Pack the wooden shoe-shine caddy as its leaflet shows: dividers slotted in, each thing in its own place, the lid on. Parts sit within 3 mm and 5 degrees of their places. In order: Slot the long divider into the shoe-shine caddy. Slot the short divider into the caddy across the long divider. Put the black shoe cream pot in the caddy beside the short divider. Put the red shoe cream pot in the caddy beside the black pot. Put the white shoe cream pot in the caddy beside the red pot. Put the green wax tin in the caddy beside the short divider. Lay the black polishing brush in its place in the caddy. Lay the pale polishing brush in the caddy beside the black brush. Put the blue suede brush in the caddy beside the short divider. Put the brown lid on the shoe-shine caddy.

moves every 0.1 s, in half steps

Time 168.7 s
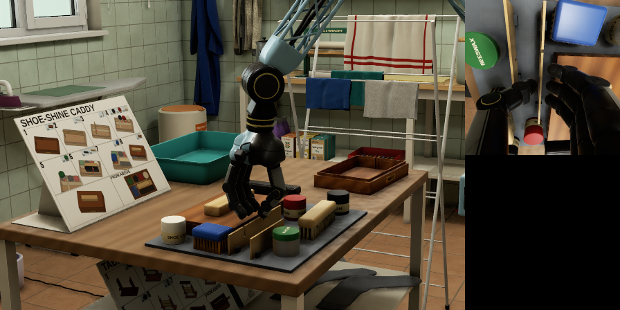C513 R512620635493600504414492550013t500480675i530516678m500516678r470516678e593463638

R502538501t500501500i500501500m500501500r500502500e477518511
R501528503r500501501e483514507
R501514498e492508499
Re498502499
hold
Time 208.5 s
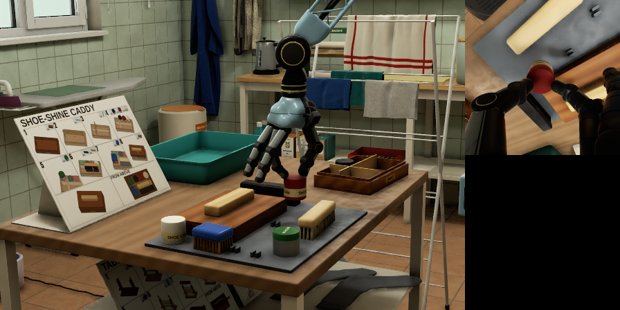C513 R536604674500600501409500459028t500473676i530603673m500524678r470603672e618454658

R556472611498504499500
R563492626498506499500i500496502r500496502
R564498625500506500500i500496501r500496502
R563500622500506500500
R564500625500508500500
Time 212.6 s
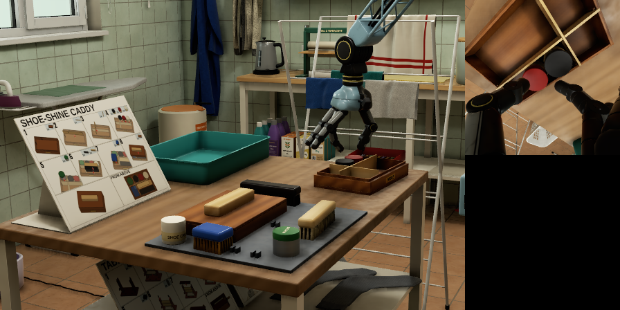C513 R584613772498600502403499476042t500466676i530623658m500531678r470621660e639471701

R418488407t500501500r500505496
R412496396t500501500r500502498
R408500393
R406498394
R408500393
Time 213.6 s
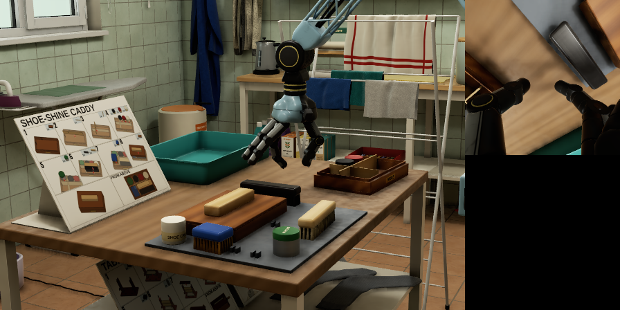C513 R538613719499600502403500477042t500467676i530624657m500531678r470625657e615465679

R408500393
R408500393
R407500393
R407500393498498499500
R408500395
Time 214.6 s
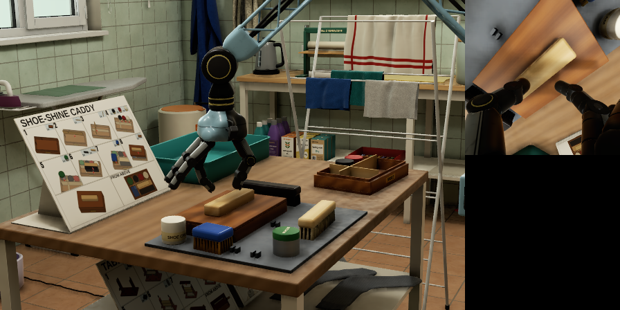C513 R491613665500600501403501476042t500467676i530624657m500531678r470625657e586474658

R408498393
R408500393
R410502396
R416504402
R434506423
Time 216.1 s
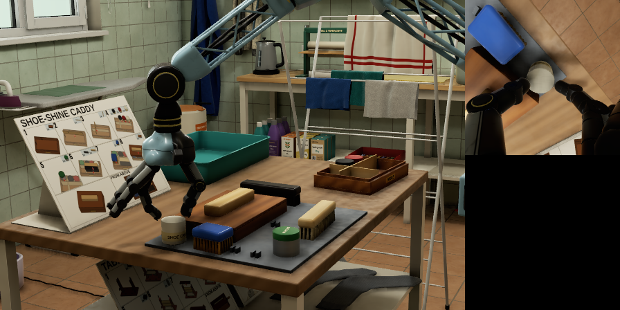C513 R465619634500600499403500476042t500467676i530624657m500531678r470625657e565491643

R502510501
hold
hold
hold
Rt500503500m500496500
Rt500507500m500493500
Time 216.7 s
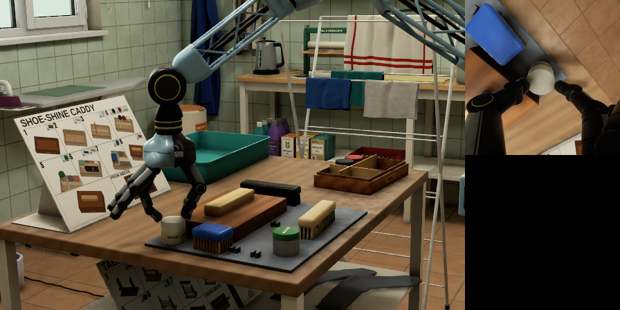C513 R465619634500600499403499476039t500468676i530624657m500529678r470625657e565491643

Rt500510500m500490500
Rt500505500m500495500
Rt500505500m500494500
Rt500502499i500500501m500495498
Rt500507498i500497503m500487496r500495504
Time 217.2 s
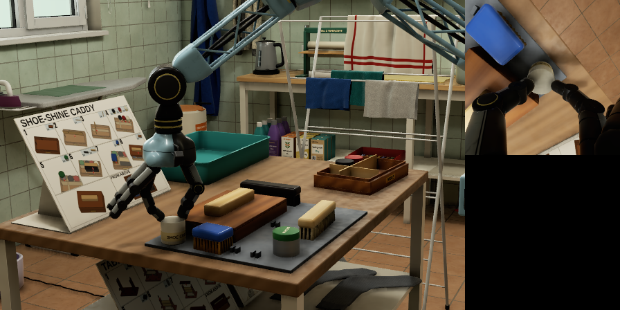C513 R465619634499600499403499476028t500474676i530625656m500525679r470625657e565491643

Rt500512496i500493506m500480492r500493506
Rt500513495i500493506m500478491r500493506
Ri500492506r500492506
Ri500492506r500492506
R502490501i500492506r500492506
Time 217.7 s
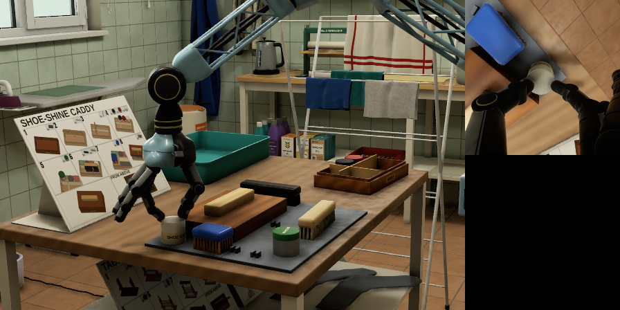C513 R465619634499600499403499476028t500474676i530613666m500525678r470613666e565491643

R502472501i500492505m500478492r500492505
R502442501i500492505r500492505
R504412506i500492505r500493504
R523412530i500492505r500493504
R555440566i500492504r500494503e557448537
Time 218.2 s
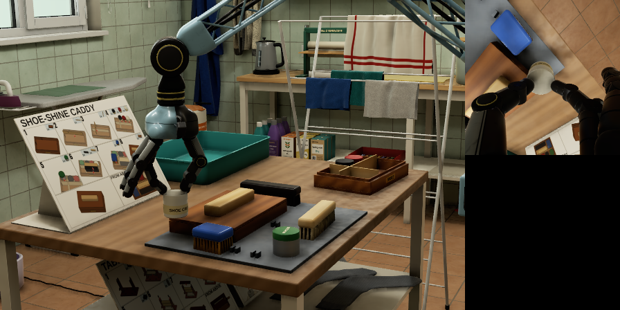C513 R468603637499600500403499476028t500474676i530601674m500524678r470602673e571484643

R582474597e564448552
R591492609r500496502
R592498605i500497501r500496502
R590500604
R592498607
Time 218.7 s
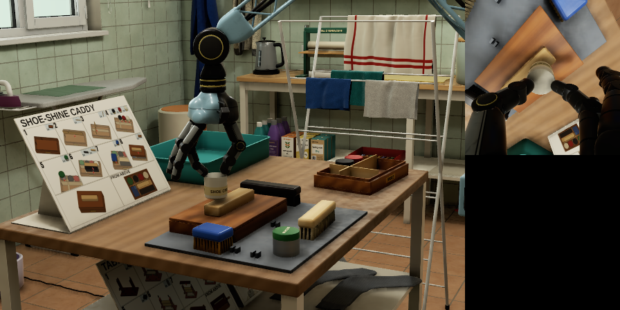C513 R491601664499600499403499476028t500474676i530595676m500524678r470596676e588471655

R592498607
R592498605
R590500606
R590500606
R590500606501500498500
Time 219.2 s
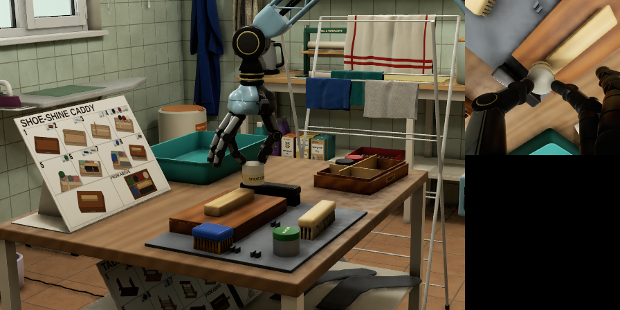C513 R514601691499600499403499476028t500474676i530595676m500524678r470596676e603464665

R590498604
R590498606
R592498607
R592500607
R590500604
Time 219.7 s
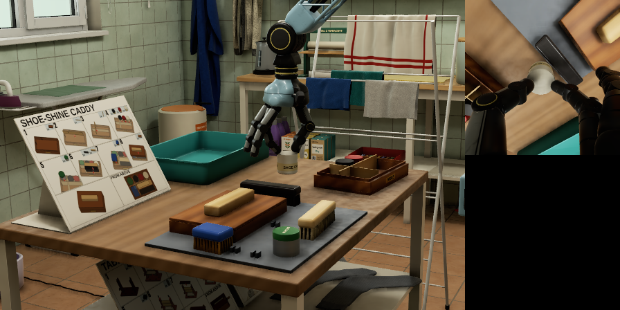C513 R537601718499600499403499475028t500474676i530595676m500524678r470596676e616461673

R590500606
R590498606
R590498606
R590498604
R590500604
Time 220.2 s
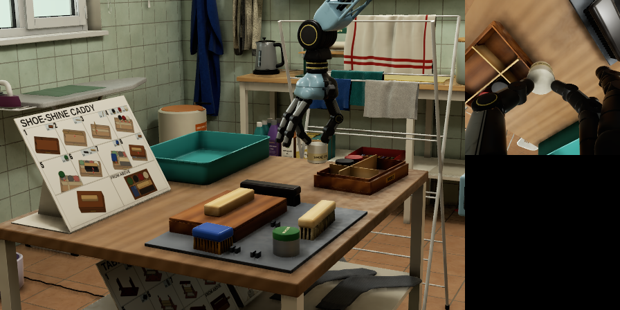C513 R559601744499600499403499475028t500474676i530595676m500524678r470596676e627462682

R592500607
R590500606
R590500606
R590500604
R588502604e542524549
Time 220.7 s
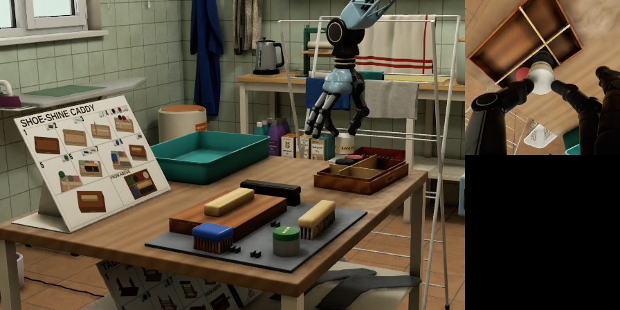C513 R582601771499600499403499475028t500474676i530595676m500524678r470596676e637466693

R585502600
R574504586
R554508564
R532510537
R514506515
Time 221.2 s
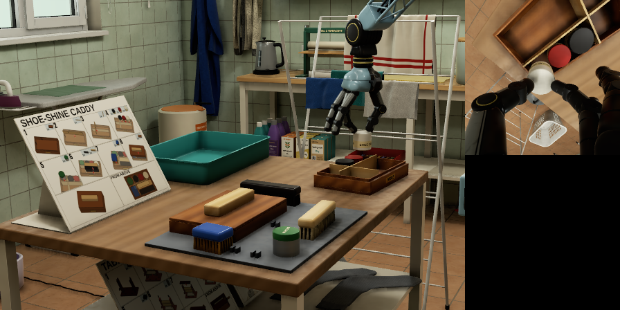C513 R596603788499600499403499475028t500474676i530595676m500524678r470596676e645472703

hold
R499498497
hold
R500502500
R498522499501500498500
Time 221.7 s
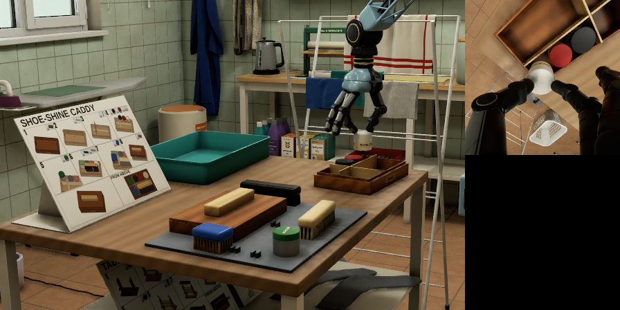C513 R597603788499600500403499476028t500474676i530595676m500524678r470596676e645472703

R498542499
R498560499
R500562500501500498500
R501556498
R498542499
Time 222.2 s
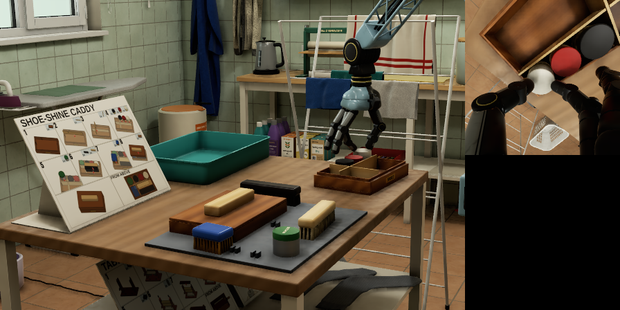C513 R596618788501600499403501476028t500474676i530595676m500524678r470596676e641477708

R500522500
R500506500
hold
hold
R500500500
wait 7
Rm500479492
R500502500t500508497i500509496m500487495r500508496
Rt500499499i500517491m500500498r500517490
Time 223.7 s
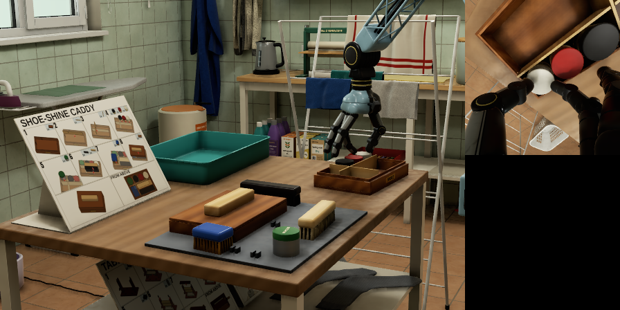C513 R596619788501600500403501476028t500473676i530600674m500524678r470600674e641478710

R500500500t500493500i500522487m500508500r500524484
R499484496t500492500i500516489m500509500r500520486
R494466487t500491501i500513490m500508501r500513490
R481462453t500496501i500508493r500506495
R465476413t500499500m500501500
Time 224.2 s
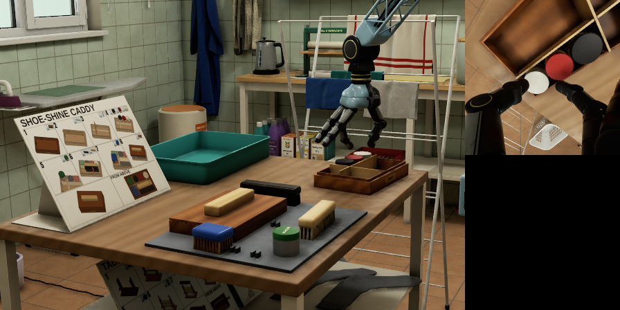C513 R594614782501600500403501476045t500465676i530623659m500533678r470624658e641475706

R452488383
R450494372i500504496r500501499
R449498369
R447500369
R447500369
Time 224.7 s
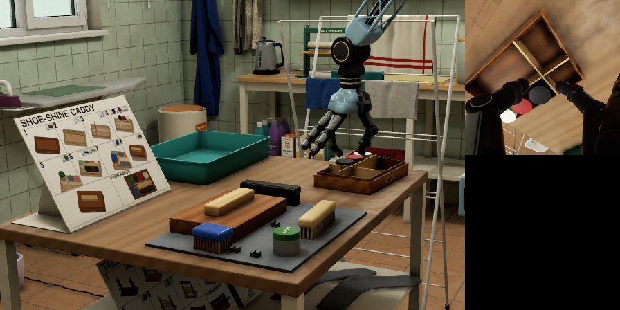C513 R581613750501600500403501476044t500465676i530622660m500532678r470625657e635463689

R447500369
R449500369
R447500369
R447500369
R447498369499500502500
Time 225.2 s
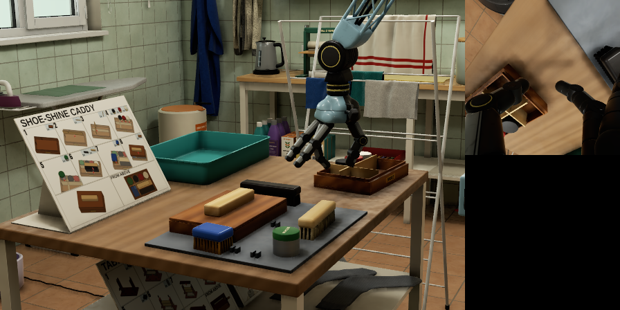C513 R568613717501600501403501476044t500465676i530622659m500532678r470625657e629456673

R447498369
R447500369
R447500369
R449500369
R449500369
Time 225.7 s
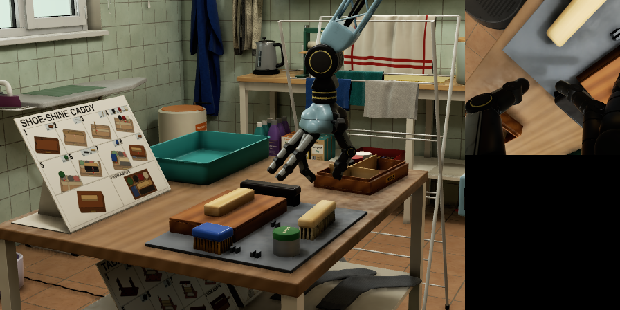C513 R554613683501600501403501476044t500465676i530622659m500532678r470625657e622453659

R447500369
R447500369
R447498369
R447500369
R447500369
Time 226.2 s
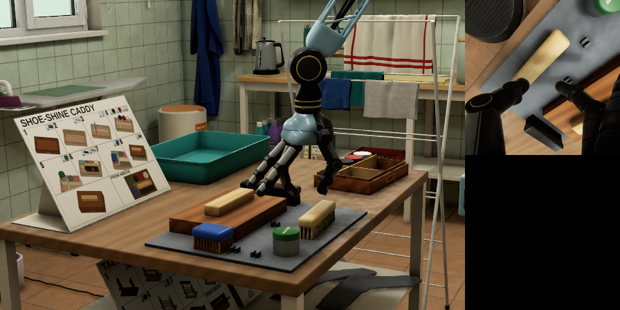C513 R541613650501600501403501476044t500465676i530622659m500532678r470625657e614453646

R447500369
R449500369
R450502372
R452504379
R462506404
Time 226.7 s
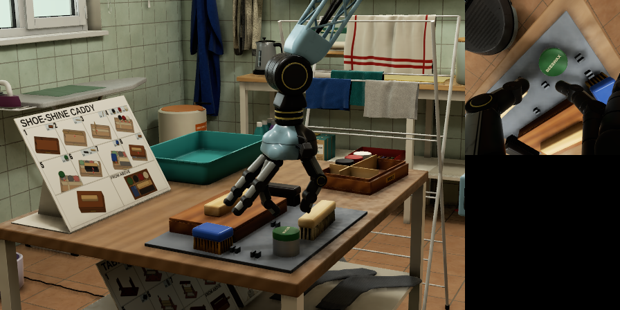C513 R528613618501600501403501476044t500465676i530622659m500532678r470625657e603456634

R474508436
R488506468
hold
hold
hold
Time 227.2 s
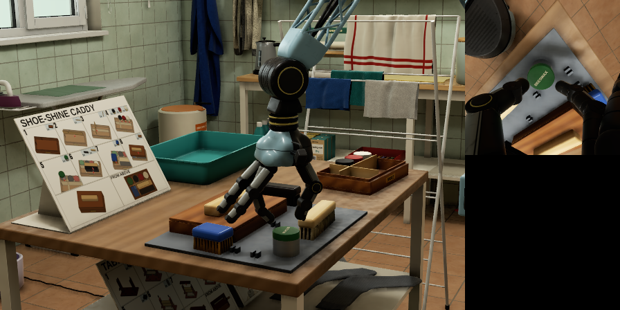C513 R526614612501600501403501476044t500465676i530622659m500532678r470625657e599458631

hold
R499514502499500502500
R501526503
R501530503
R500522500
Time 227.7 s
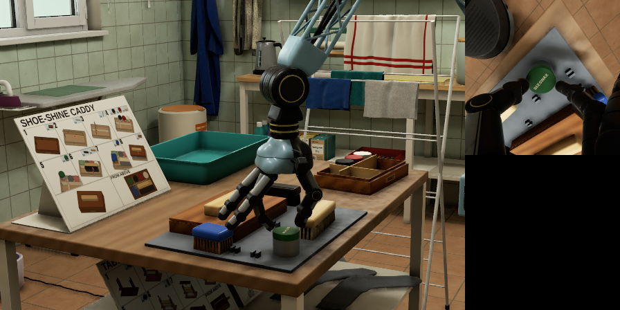C513 R526619612500600500403500476044t500465676i530622659m500532678r470625657e597460631

R502512501
hold
R500500500
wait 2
Rt500503500i500503497m500497500
Rt500507500m500494500
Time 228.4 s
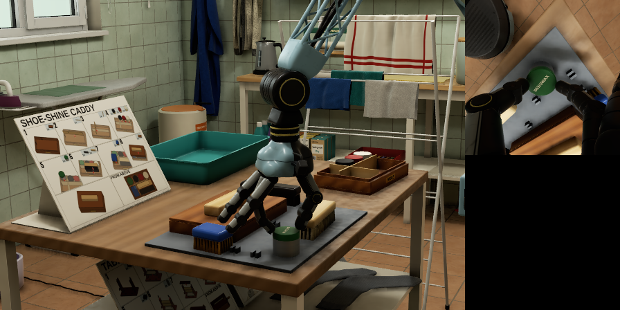C513 R526620612500600500403500476042t500466676i530622660m500531678r470625657e596460631

Rt500510500m500491500
Rt500502500i500503497m500497500
Rt500506498i500501499m500490497r500495504
Rt500506498i500498501m500489497r500493506
Rt500507498i500497502m500488497r500493506
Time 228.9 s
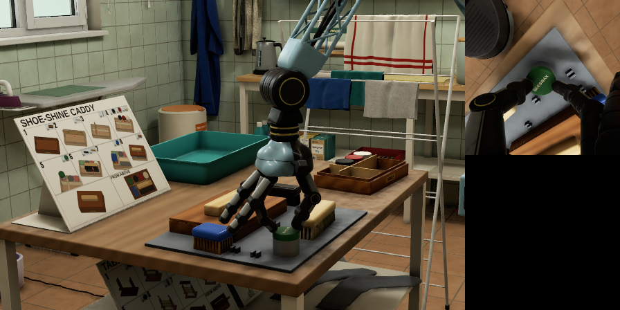C513 R526620612500600500403500476030t500472675i530617664m500526677r470620661e596460631

Rt500507499i500497502m500488497r500492506
Rt500508498i500499500m500487496r500492506
Ri500501499m500486496r500492506
Rt500509497i500502499m500485495r500492505
R502492501t500510497i500502498m500483495r500493504
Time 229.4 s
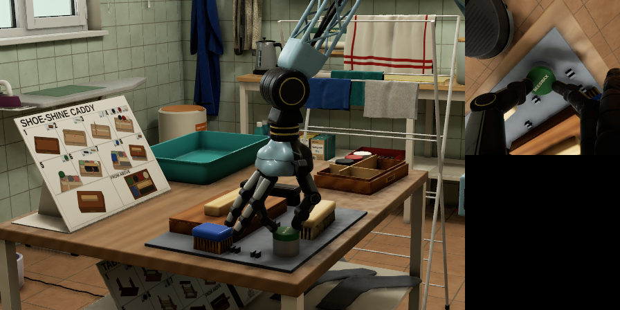C513 R526620612500600500403500476030t500473675i530611669m500526678r470608670e596460631

R502474501t500511497i500501499m500482494r500494503
R502446507i500499501m500481494r500493504
R506418519t500512496i500494504m500480493r500492504
R514416550
R527438586t500513496i500497502r500495502
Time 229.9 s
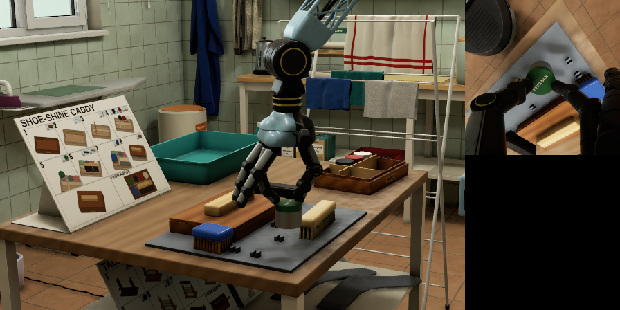C513 R528604618499600500403499476030t500472676i530606671m500525678r470598675e607454632

R537468617i500498501
R540488631
R542496632
R540500631i500497501r500499501
R543500630
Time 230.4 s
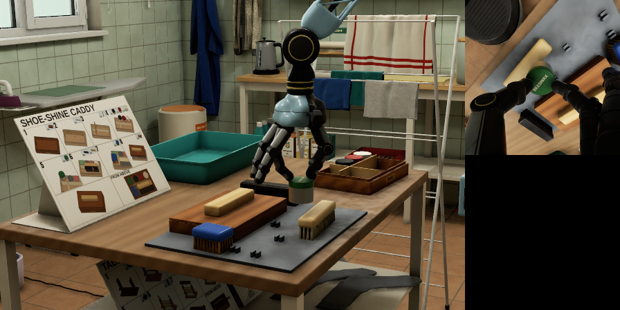C513 R538602651499600500403499475030t500472676i530602673m500525678r470596676e619450642

R542500632500502500500i500496502
R540498631i500495502
R540498631
R540498631i500496502
R542500632
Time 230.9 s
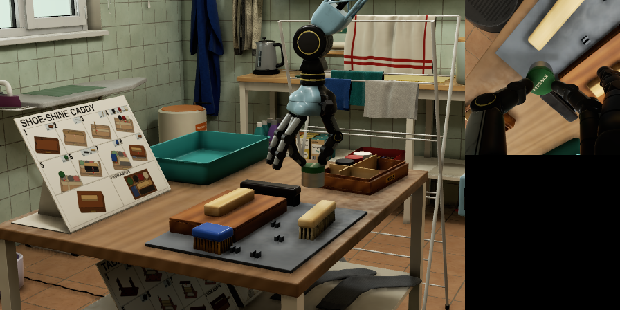C513 R548601684499600499403499476030t500472676i530597676m500525678r470595676e624450652

R542500632e515510552
R541500629
R541498629
R541500629
R540500631
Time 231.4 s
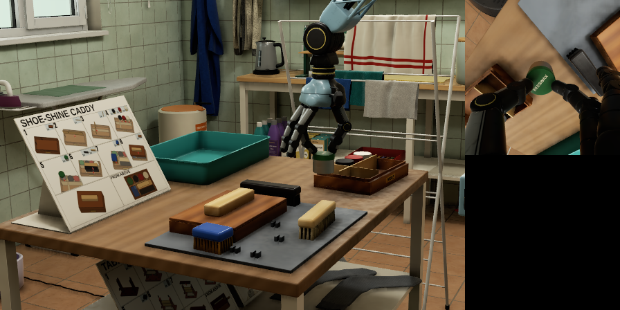C513 R559602717499600499403499476030t500472676i530596676m500525678r470595676e628453666

R542500632
R541500629
R539502624
R532504607
R525508579
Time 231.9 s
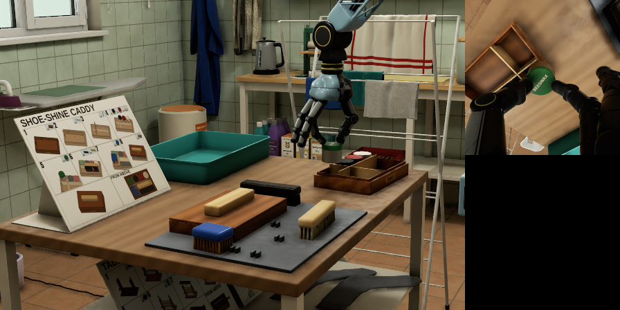C513 R568602747499600499403499476030t500472676i530596676m500525678r470595676e630460681

R516506546
hold
R501500503
hold
R500500500
R500502500
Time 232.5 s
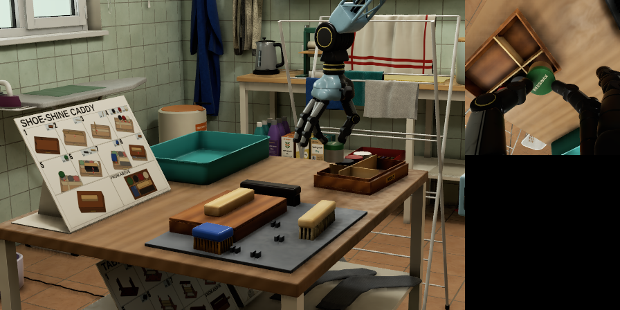C513 R570603751499600499403499476030t500472676i530596676m500525678r470595676e630462684

R500514500
R500528500
R500542500
R500548500500498500500
R501550498
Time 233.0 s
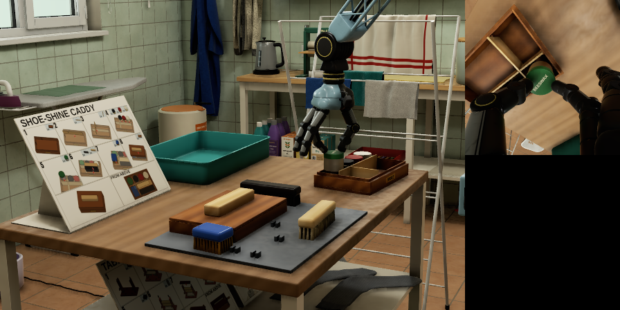C513 R570610751499600499403499476030t500472676i530596676m500525678r470595676e628465688

R501548498
R500538500
R500528500
R500514500503500499500
hold
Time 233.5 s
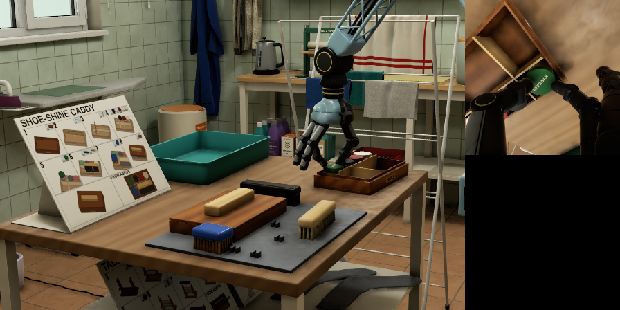C513 R570620751500600500403500476030t500472676i530596676m500525678r470595676e625468692

hold
hold
R500500500
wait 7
Ri500499500
Rt500511496i500503498m500483494r500503498
R500502500t500504498i500515492m500493497r500515492
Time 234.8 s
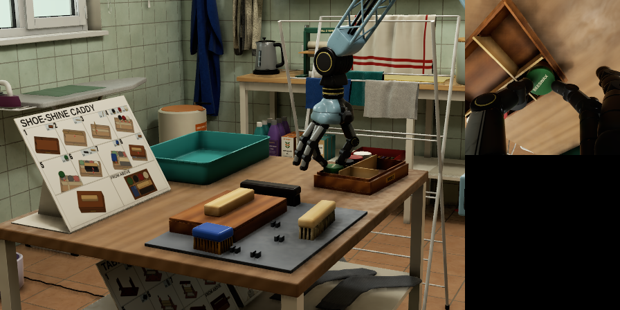C513 R569620751500600500403500476030t500472676i530597675m500525678r470597675e625468691

Rt500497500i500517490m500503500r500522487
R500498500t500495500i500520487m500506500r500525483
R499482497t500494501i500516489m500507501r500515488
R493466491500504500500i500512491m500504501r500509493
R468464470499524502500t500498500i500506495
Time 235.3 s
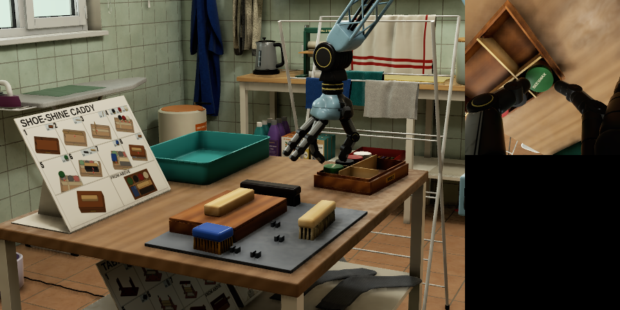C513 R569615750500600500402500478041t500467676i530623659m500531678r470624657e626467689

R442476448499548502500
R432490440500570500500
R439496444500580500500
R447500452498586499500
R450500455498590499500
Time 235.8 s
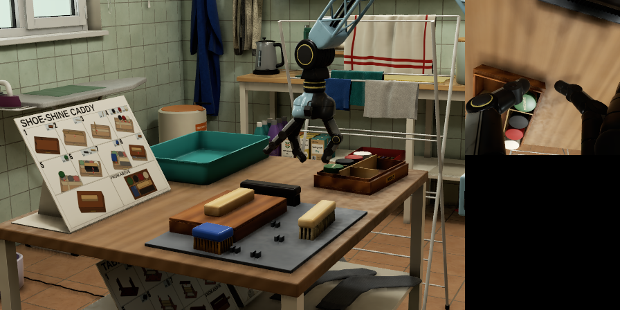C513 R554613737500600500409500542041t500467676i530625657m500531678r470625657e615465678

R450500457500592500500
R454500456500590500500
R456500457500590500500
R455500459500590500500
R451500457502590501500
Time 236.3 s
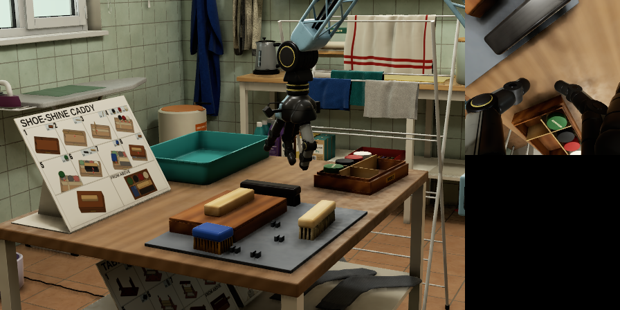C513 R542613726500600500468500595041t500467676i530625657m500531678r470625657e602465666

R450500455502590501500
R447500452499590502500
R442500448499588502500
R442502448500580500500
R447508452500558500500
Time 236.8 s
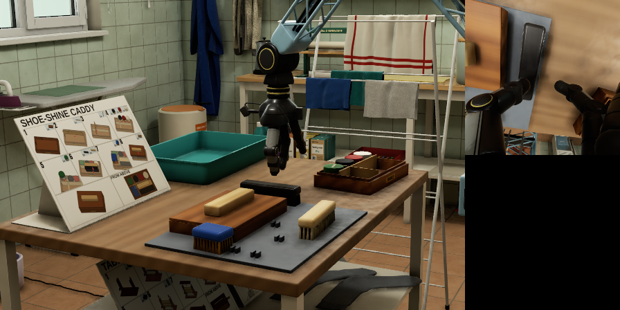C513 R528614713500600500541500591041t500467676i530625657m500531678r470625657e591468652

R460510463500534500500
R479506482502514501500
hold
R500498500500500500500
hold
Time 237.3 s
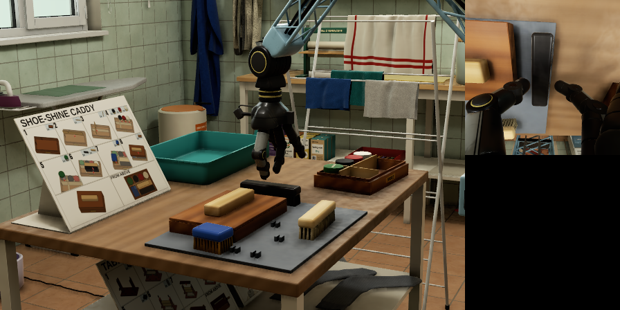C513 R524615709500600501551499586041t500467676i530625657m500531678r470625657e587470648

hold
R500516500m500498499
R499528502499498502500t500504500m500495499
R499534502m500495500
R500524500t500504500m500496500
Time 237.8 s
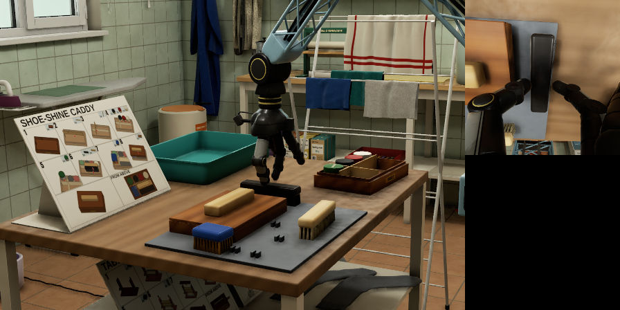C513 R524620710500600500550500587034t500470676i530625657m500527678r470625657e585472649

R501512498t500504500m500497500
R500504500500500500500t500502500m500497499r500499501
Rt500504499i500498502m500493498r500497503
Ri500496503r500496504
Rt500504499i500495504m500494499r500496504
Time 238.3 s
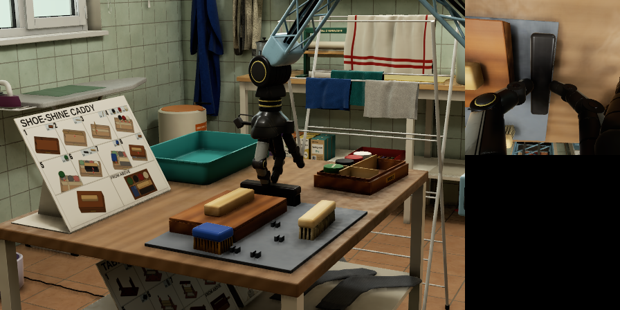C513 R524621710500600500550500587025t500473675i530621660m500521676r470622660e584473650

Rt500504499m500495499r500496503
Rt500505499i500493505m500495499r500497503
Rt500505499i500492506m500494498r500498502
Rt500505499i500492506m500493498r500499500
Rt500504499i500493505m500492498r500498501
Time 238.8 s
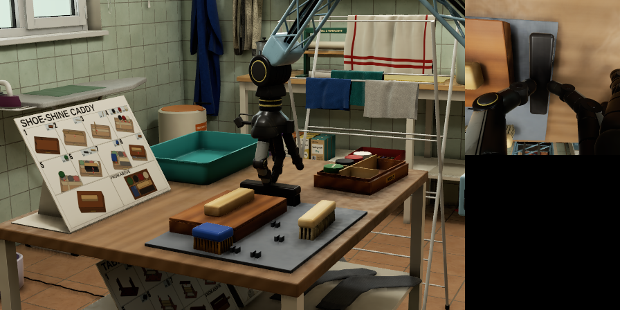C513 R524621710500600500550500587017t500478674i530613666m500517676r470616664e584473650

Rt500504499i500494504m500492498r500499501
Rt500505499i500495503m500491497r500501499
Ri500496502m500490496r500502499
Rt500506498i500496502m500488495
Rt500507498i500495503m500487495r500500499
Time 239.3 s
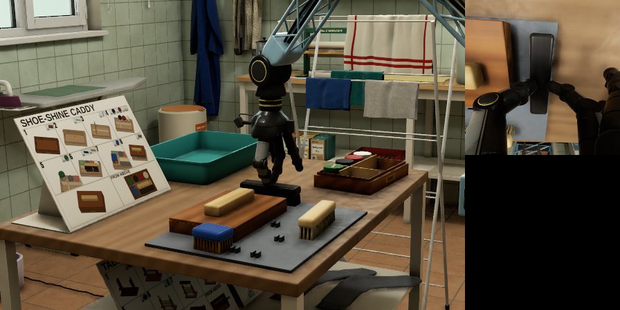C513 R524621710500600500550500587017t500478674i530604671m500517676r470612667e584473650

Rt500508497i500495503r500499501
R498500499i500495503m500485494r500495503
Rt500509497i500495502m500484494r500493505
Rr500495503
Ri500496501r500496502
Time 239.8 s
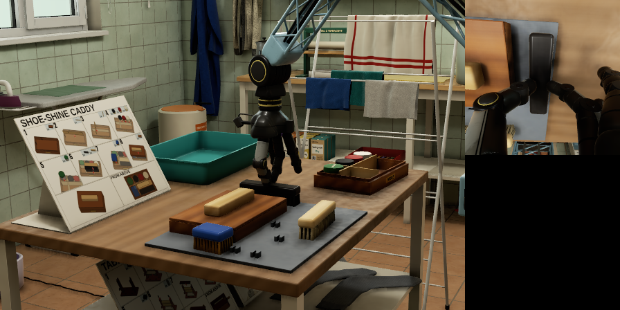C513 R524621710500600500550500587016t500478675i530596675m500517676r470605672e584473650

hold
Rm500485493r500497502
Ri500500501r500496502
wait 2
Rt500510496i500499500r500498501
R500490500
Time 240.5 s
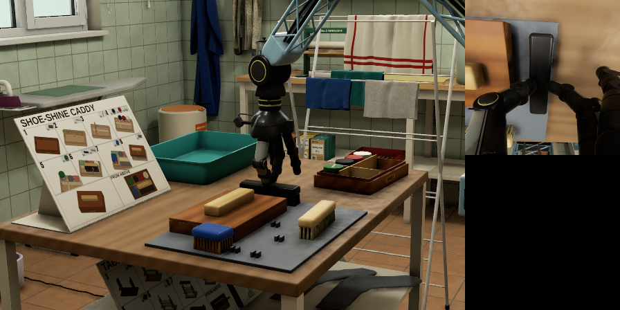C513 R524620710500600500550500587016t500477675i530595676m500517676r470599675e584473650

R500472500r500497501
R502442501
R506414502
R528414516500508500500r500498501
R570438542498518499500
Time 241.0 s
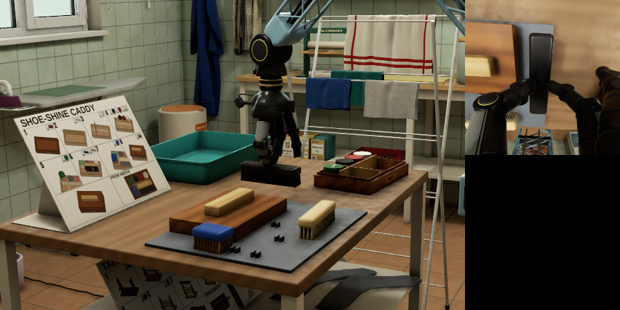C513 R525606711499600501551500586016t500477675i530595676m500517676r470596676e592466646

R603470562498534499500
R617488571498550499500
R616498567500564500500
R616500569500572500500
R618500569501578498500
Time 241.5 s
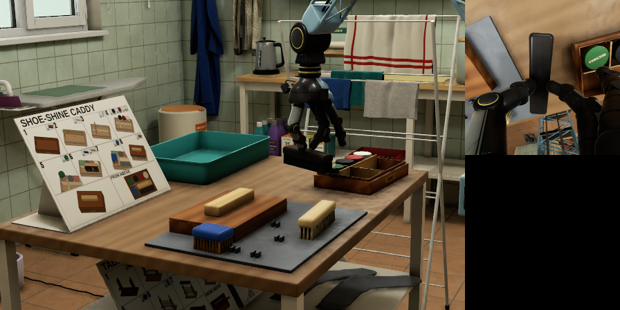C513 R550602725499600500580501560016t500477675i530595676m500517676r470595677e601460650

R619498572501582498500
R618498569501584498500
R618498569500584500500
R617500571500580500500
R617500571501576498500
